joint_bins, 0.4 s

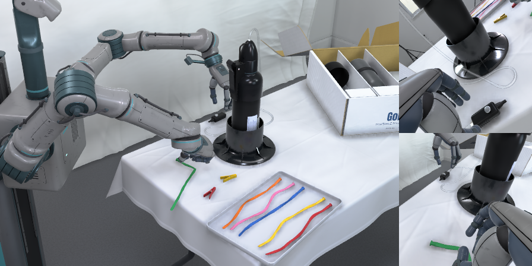R joints 145 9 28 104 41 -37 -37, 470 66 44, -38 29 -88, 67 74 -4, 5, tips 17 31 104, 18 65 105, 7 36 87, -9 31 78, -18 32 71. L joints 139 83 47 92 -41 -77 -12, 527 394 58, -2 -3 -100, -78 62 0, 43, tips 15 -18 122, 21 -77 123, 4 -77 123, -12 -78 120, -27 -80 107. Torso joints 568. Camera 694 -1348 1007, -12 85 -52, 99 14 1

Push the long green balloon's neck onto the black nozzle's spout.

124 125 133 130 127 133 124 13 128 128 128 128 128 128 128 128 128 128 128 128 128 128 128 128 128 128 128 128 128 128 119 128 128 128 128 128 128 128 128 128 128 128 128 128 128 128 128
